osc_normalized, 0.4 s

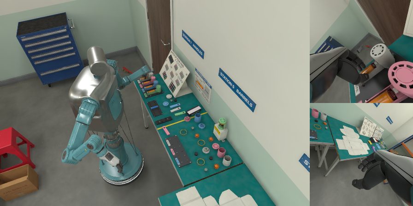R 287 -521 330, 1 0 -100, 91 -42 1, 38, tips 15 20 125, 21 73 125, 4 73 125. L 185 663 49, -5 8 -100, 50 -86 -9, 18, tips 15 -30 124, 21 -63 125, 5 -64 125. Base. Camera 712 -1126 1536, -17 68 -71, 98 17 -7

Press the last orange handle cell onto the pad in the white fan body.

[0.000, 0.000, 0.000, 0.000, 0.000, 0.000, 0.21, 0.000, 0.000, 0.000, 0.000, 0.000, 0.000, 0.000, 0.000, 0.000, 0.011, 0.004, 0.044, -0.102, -0.062, -0.014, 0.75, -0.001, -0.029, 0.000, 0.000, 0.026, 0.000, -0.006, 0.025, 0.000, 0.000, 0.000, 0.000]
